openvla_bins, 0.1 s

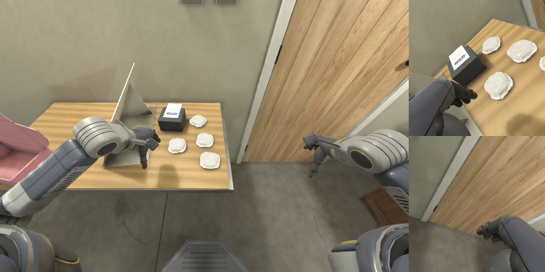R 364 81 527, 0 66 75, 34 -71 62, 96, tips 15 -12 123, 21 104 125, 4 105 125, -13 106 121, -28 104 102. L -192 57 552, 0 66 75, -17 74 -65, 96, tips 15 11 123, 21 -104 125, 4 -105 126, -13 -106 122, -28 -104 103. Base. Head 0 49. Camera 1366, 0 -66 -75

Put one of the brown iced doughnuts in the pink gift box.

125 128 129 128 123 123 255 128 128 128 128 128 128 128 128 128 128 128 128 128 128 128 131 125 131 128 128 128 255 128 128 128 128 128 128 128 128 128 128 128 128 128 128 128 128 128 128 128 128
